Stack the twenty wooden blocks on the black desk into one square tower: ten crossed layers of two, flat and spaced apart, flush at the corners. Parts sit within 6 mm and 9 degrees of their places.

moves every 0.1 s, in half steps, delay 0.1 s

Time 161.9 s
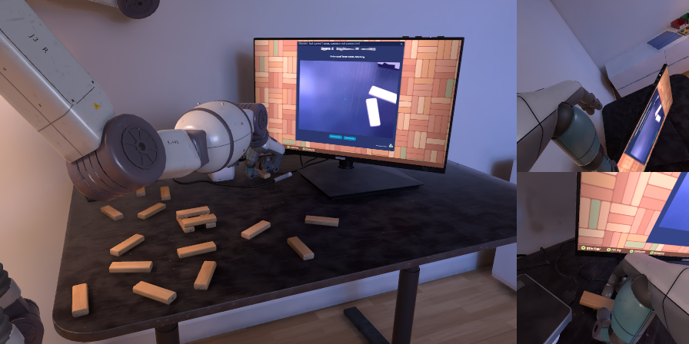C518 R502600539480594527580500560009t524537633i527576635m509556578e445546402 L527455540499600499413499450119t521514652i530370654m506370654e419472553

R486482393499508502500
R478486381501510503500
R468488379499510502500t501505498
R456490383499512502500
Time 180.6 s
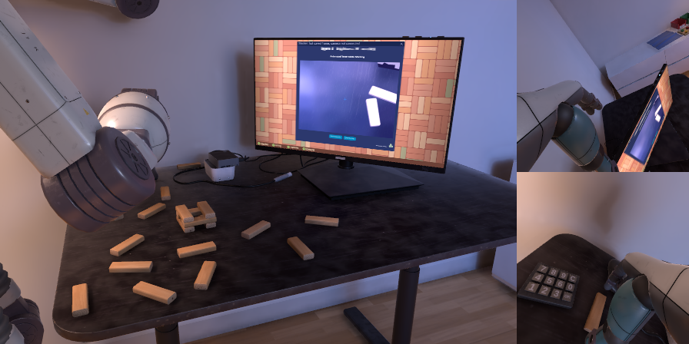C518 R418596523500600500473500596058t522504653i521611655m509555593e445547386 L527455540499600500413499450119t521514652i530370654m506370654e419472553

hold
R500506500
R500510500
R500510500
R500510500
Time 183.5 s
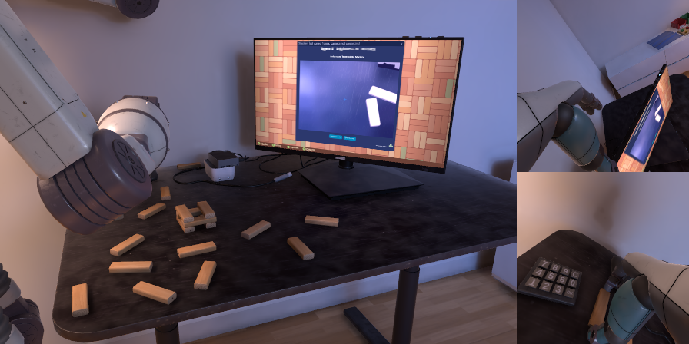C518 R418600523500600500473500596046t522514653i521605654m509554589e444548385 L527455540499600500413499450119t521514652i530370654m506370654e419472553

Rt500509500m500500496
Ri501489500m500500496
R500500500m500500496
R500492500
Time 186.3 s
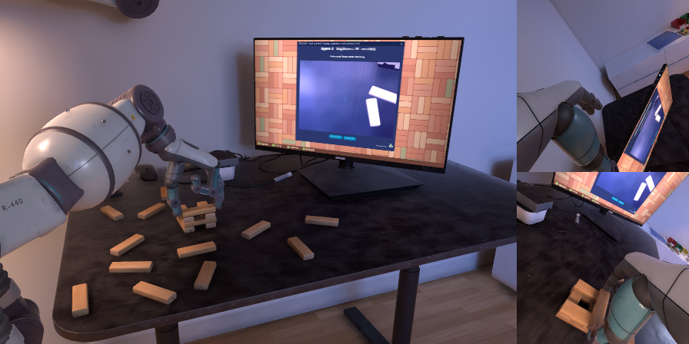C518 R467591463500600500592500539046t522513653i522604655m509555579e414552340 L527455540499600500413499450119t521514652i530370654m506370654e419472553

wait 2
R500502500t500508500i500491500
Rt500503500i500496500
R500502500t500499500i501500500
Ri500501500
Rt500499500i500501500
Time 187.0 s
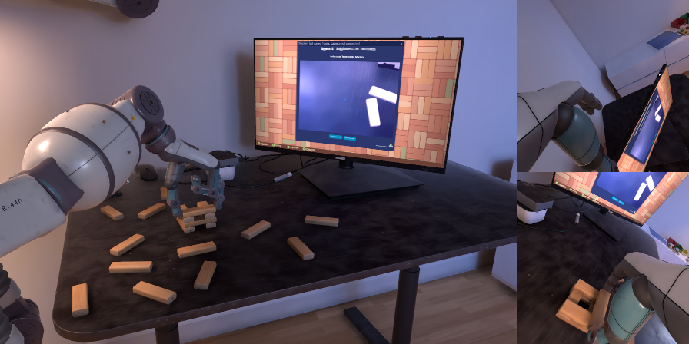C518 R467592463500600499592500539048t522512653i522605655m509555579e414552340 L527455540499600500413499450119t521514652i530370654m506370654e419472553

Ri500501500
R500498500t500498500i500502500
R500492500t500493500i500506500m500499503
R500482500t500490500i500509500m500499507
R504472501t500490500i500510500m500500507
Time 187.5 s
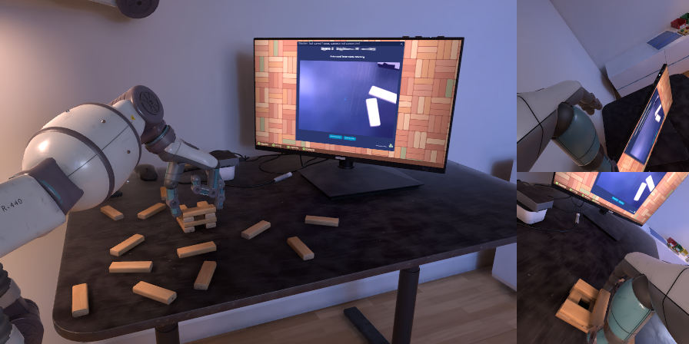C518 R467591463500600499592500539054t522507653i521610655m509555581e415551340 L527455540499600500413499450119t521514652i530370654m506370654e419472553

R523468502500506500500i500505500m500500508
R547470505500514500500i500502500m500500507
R581478506500522500500e533506544
R608488508498530499500e541506556
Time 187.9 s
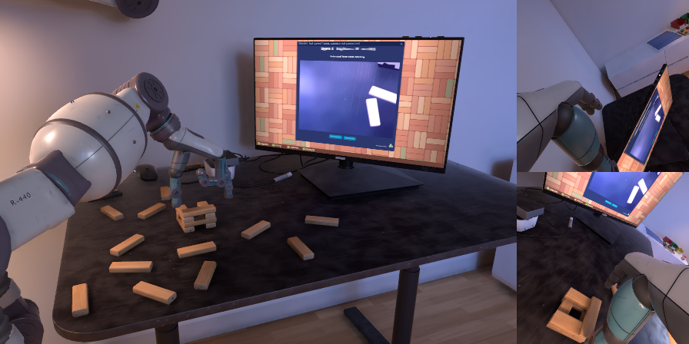C518 R474584463500600500594500533066t522499653i521617655m509554591e419552346 L527455540500600500413499450119t521514652i530370654m506370654e419472553

R624496510500534500500m500500501e543506567
R628502511501534498500e542506571
R627510508501534498500e541504573
R629512509499534497500e543500575
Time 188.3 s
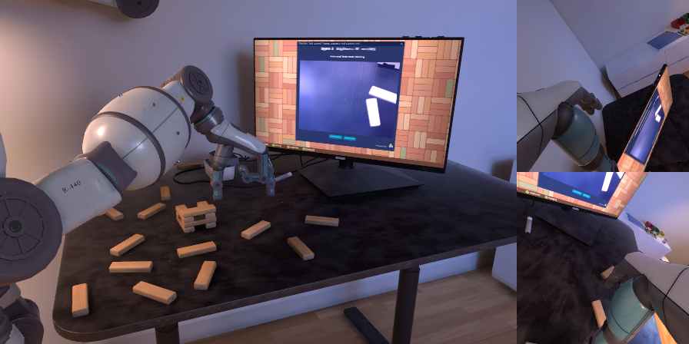C518 R500584465499600500600501509066t522499653i521617655m509554592e428553360 L527455540499600500413499450119t521514652i530370654m506370654e419472553

R629518509499536497500e544494578
R624526510499534497500e542490577
R611536507500530496500e536488569
R592540504501526496500e530488558
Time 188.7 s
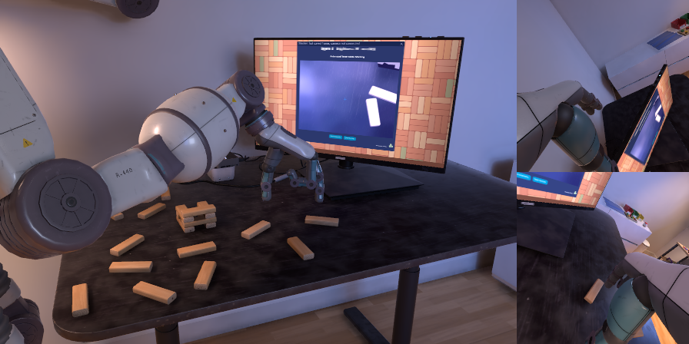C518 R526589467499600499599501485066t522499653i521617655m509554592e437551377 L527455540499600500413499450119t521514652i530370654m506370654e419472553

R561536503501518496500e518494539
R530530500
R508520501
hold
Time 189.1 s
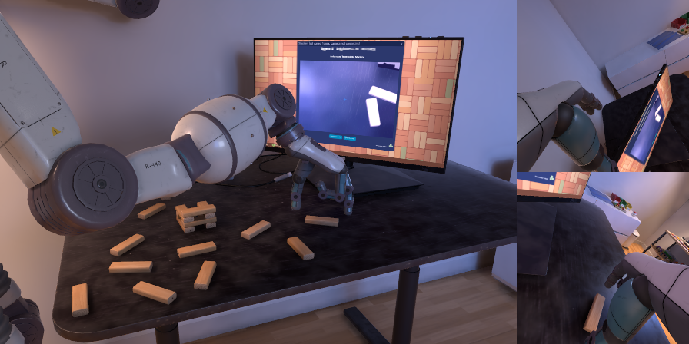C518 R537597467499600500597501474066t522499653i521617655m509554593e440551382 L527456540499600499413499450119t521514652i530370654m506370654e419472553

hold
hold
hold
hold
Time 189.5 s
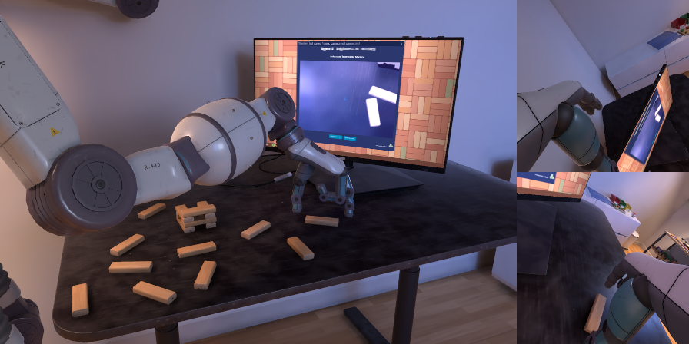C518 R537596468500600500597500474066t522499653i521617655m509554593e440551382 L527455540499600500413499450119t521514652i530370654m506370654e419472553

R499508497t500503500i500497500
R497518497t500505500i500496500
R497520497i500496500
R498516499t499504500i500496500
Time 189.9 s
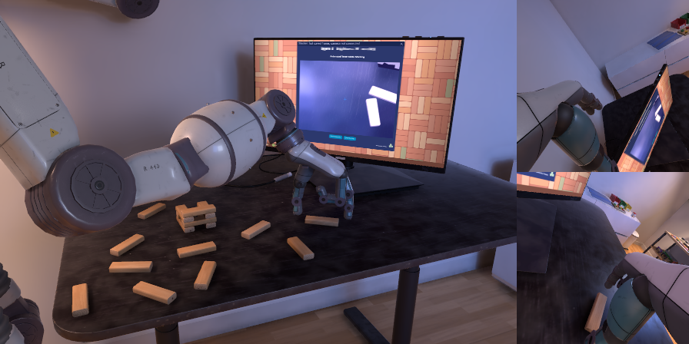C518 R537599467500600500597500475061t522503653i521614655m509554593e439551382 L527455540499600500413499450119t521514652i530370654m506370654e419472553

R500512500500502500500t499504500i500496500
R500510500t500504500i500496500
Rt500504500i500496500
Rt500504500i500496500
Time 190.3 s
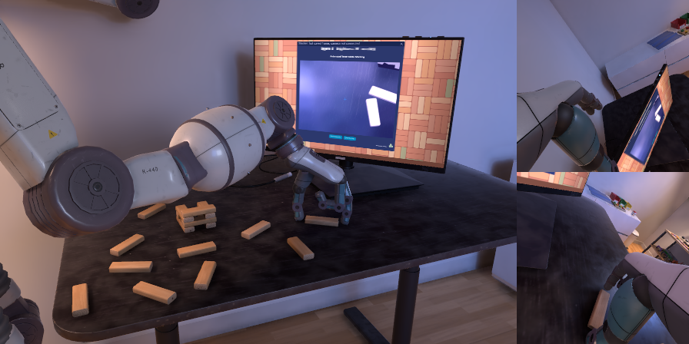C518 R537601467500600500596500474054t521507653i521609655m509554593e438551382 L527455540499600500413499450119t521514652i530370654m506370654e419472553

R498498499t500504500i500496500
Rt500504500i500495500
Rt500504500i500495500
Rt500499500i500499500
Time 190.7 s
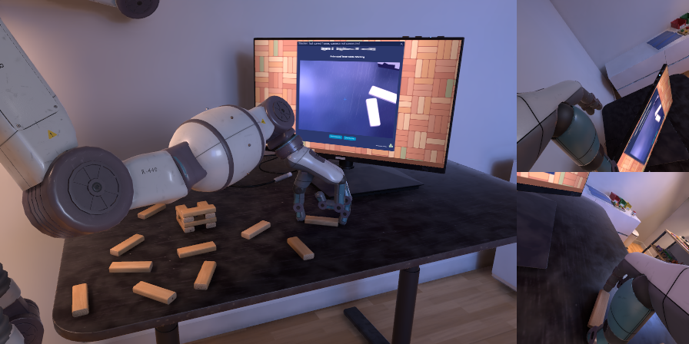C518 R536601467500600500597500474048t521511653i521604655m509554593e438551382 L527455540499600500413499450119t521514652i530370654m506370654e419472553

Rt500503500i500497500m500500499
Rt501507500i501493500m500500496
R500496500t500510500i501491500
R500484500m500500496
R496470500500498500500t500511500i501491500m500500496
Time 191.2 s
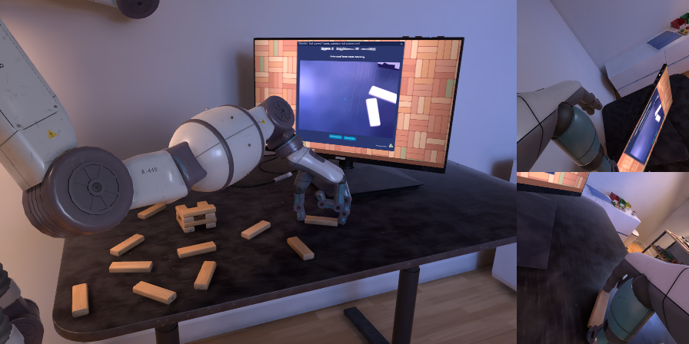C518 R536600467500600500597500474046t521512653i522603655m509554589e439551382 L527455540499600500413499450119t521514652i530370654m506370654e419472553

R471452504500492500500m500500496
R440442506499484502500m500500496
R407446510499476502500t501509499i501490499m500500496e477508453
R384458513499470502500e467510445
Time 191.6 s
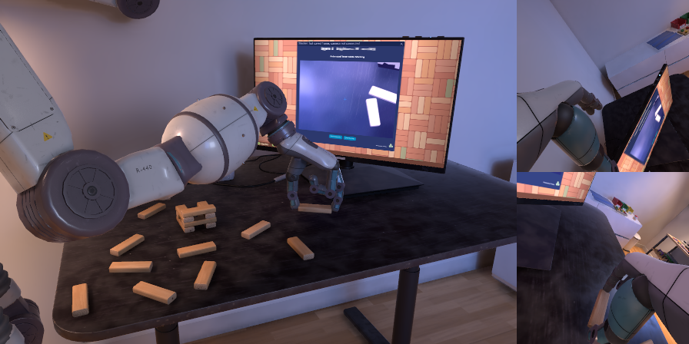C518 R528590468500600500598500482046t521513654i522603655m509554584e436552376 L527455540499600499413499450119t521514652i530370654m506370654e419472553

R371472514499468502500m500500496e459512444
R367482515499466502500e457512448
R367488515499466502500e459510449
R367494515499466502500i500491500m500502499e460508451
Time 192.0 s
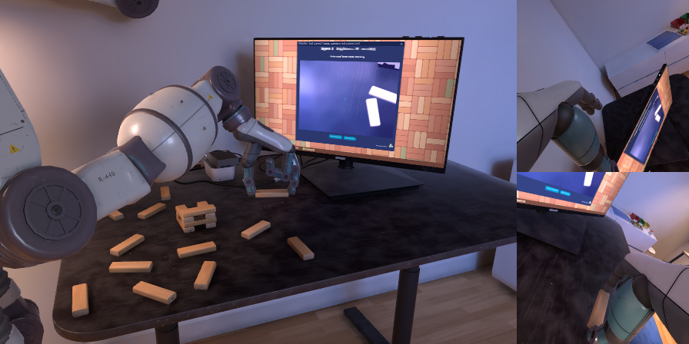C518 R501584471501600500600499505046t522512653i522602654m509554580e427555364 L527455540499600499413499450119t521514652i530370654m506370654e419472553

R369500514499466504500e461504456
R376506512499468504500e463502461
R389512512499472502500e468502467
R407520510501476503500
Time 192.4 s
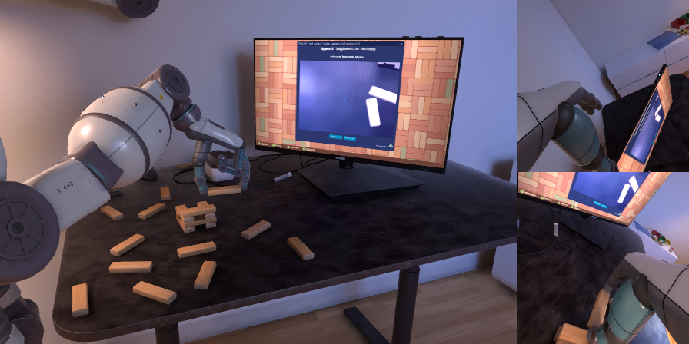C518 R475583474501600499596499528047t522512653i521603655m509556579e419555356 L527454540500600500413499450119t521514652i530370654m506370654e419471553

R435528508501482503500
R462532505501490503500
R482530502499496502500
R494522500499498502500
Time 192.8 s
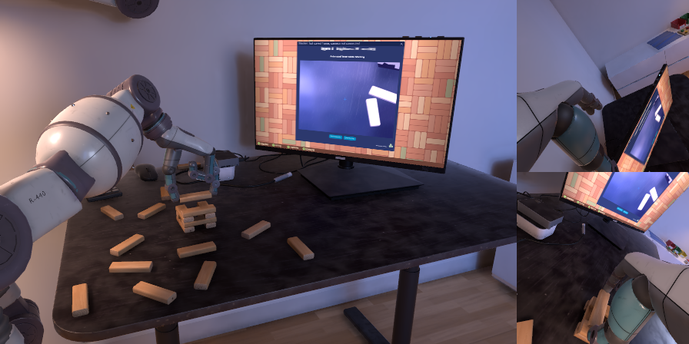C518 R463589475501600500592499539047t522512653i521603655m509556579e415556352 L527455540500600500413499450119t521514652i530370654m506370654e419472553

R500512500
hold
hold
hold
Rt500505500i501495500
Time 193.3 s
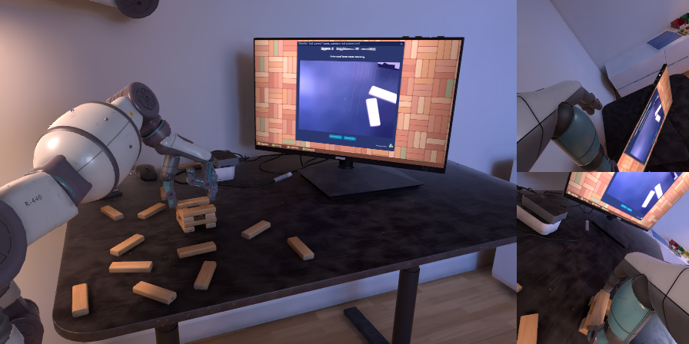C518 R462591475500600499592500539048t522512653i521603655m509556579e414556352 L527455540499600500413499450119t521514652i530370654m506370654e419472553

R500500500t500499500i500499500
Ri500501500
hold
Rt500499500i500501500
Ri500501500
R500498500t500495500i500505500m500500501
R500494500t500493500i500508500m500499506
R500482500t500490500i500510500m500500507
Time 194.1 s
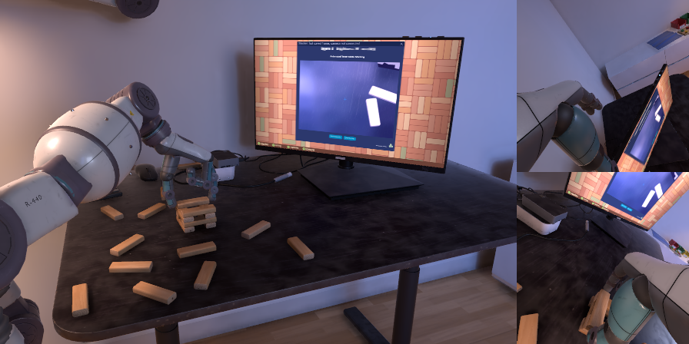C518 R462591475500600499592500539054t522508653i521607655m509556579e414556352 L527455540499600500413499450119t521514652i530370654m506370654e419472553

R500474504i501508500m500500507
R498472523502500501500m500500507
R494476545504500501500i500502500m500499506e507510543
R489484575506502502500m500499505e506516570
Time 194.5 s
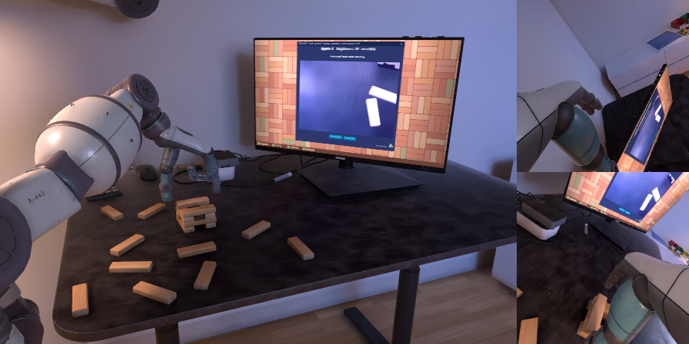C518 R462585480500600501592500539067t522499653i522617655m509555590e416557357 L527455539499600500413499450119t521514652i530370654m506370654e419472553

R484490601508502503500e499520596
R481488615509504503500e492518608
R477482620511504504500e491512610
R475478619511502504500e523498600
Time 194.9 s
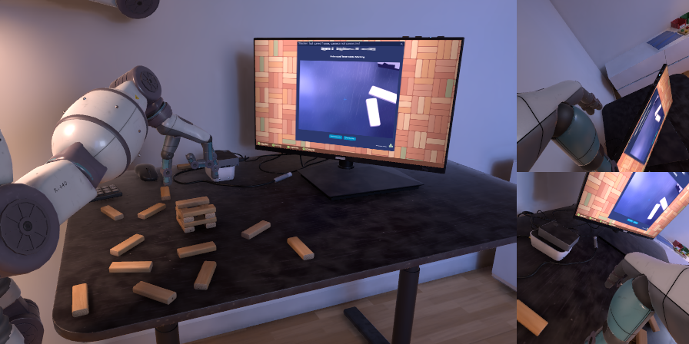C518 R458583500497600506593500537067t522499653i521617655m509555593e415561379 L527455540499600500413499450119t521514652i530370654m506370654e419471553

R474476616509502503500e533492595
R475476614511502504500e513492597
R474478616511502504500e491494599
R472482617512502502500e483492598
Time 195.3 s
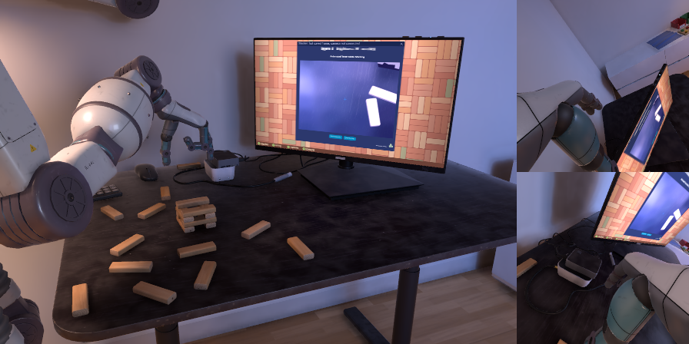C518 R453578525494599513593501536067t522499653i521617655m509555593e418559400 L527455540499600500413499450119t521514652i530370654m506370654e419472553

R471488619514502503500e482488596
R474502618513502505500e511478585
R478518618514504503500e551462574
R483542609514504503500e568454564
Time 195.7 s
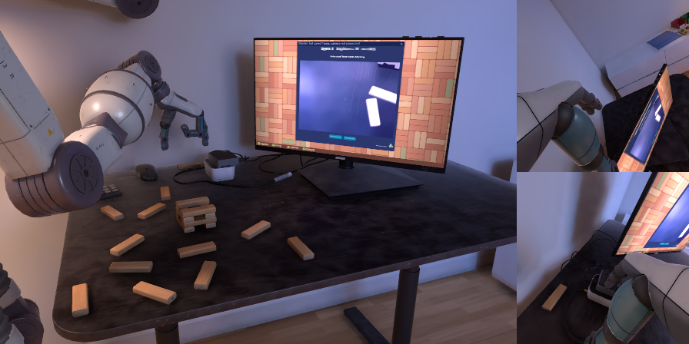C518 R446576551492597521594500534067t522499653i521617655m509555593e421554420 L527455540500600500413499450119t521514652i530370654m506370654e419472553

R487560600513502505500e573448557
R490574579511500504500e570450547
R496576556509500503500e563454538
R502562530e547464524
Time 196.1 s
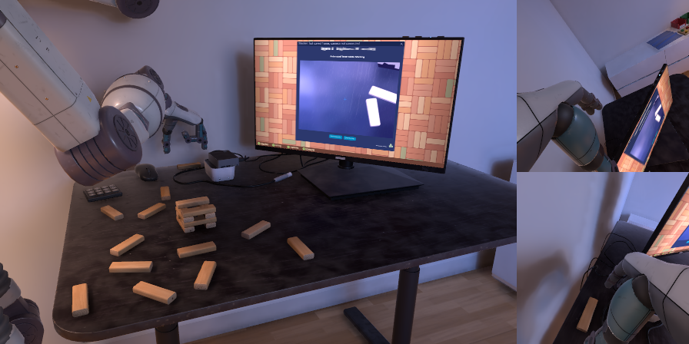C518 R443591573490595529595500533067t522499653i521617655m509555593e434543431 L527455540499600500413499450119t521514652i530370654m506370654e419472553

R504540512e534474512
R502520501e521486501
Re510498497
hold
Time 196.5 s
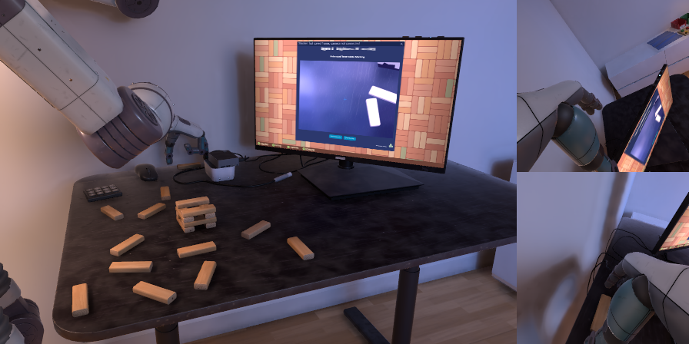C518 R443596575490595530595500533067t522499653i521617655m509555593e439540433 L527455540499600500413499450119t521514652i530370654m506370654e419472553

hold
R502500501500502500500t500503500i500498500
R503504499t500506500i500495500
R501508496t500506500
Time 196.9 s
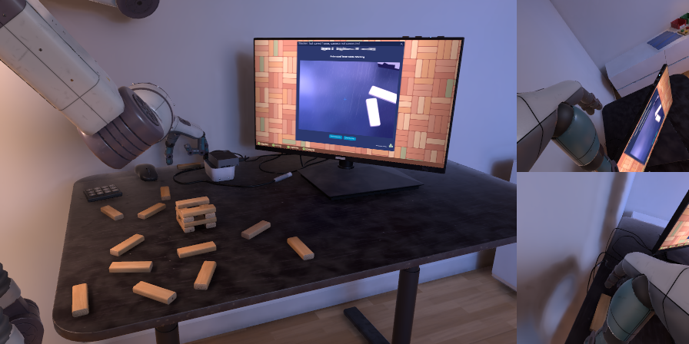C518 R444596575490595530595500532065t522500653i521616655m509555593e439540433 L527455540499600500413499450119t521514652i530370654m506370654e419472553

R504510495t499506500i500495500
R503512497502500501500t499506500i500495500
R503512499t500505500i500495500
R501512498t500505500i500495500
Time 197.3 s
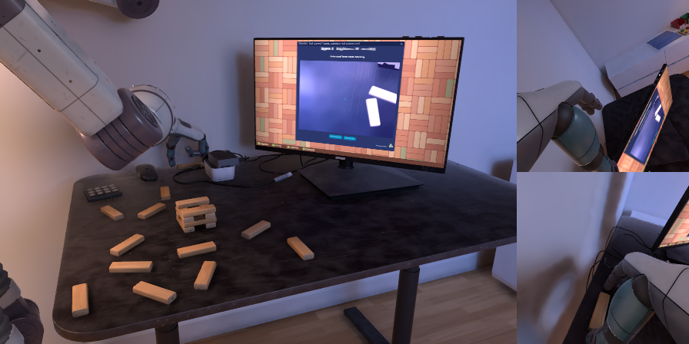C518 R444598574490595531595500532054t521508653i521609655m509555593e439541432 L527455540499600500413499450119t521514652i530370654m506370654e419472553

R500510500t500505500i500495500e506494502
R500510500t500505500i500495500e513488505
R500500500t500505500i500495500e496504499
Rt500501500i500499500e486512497
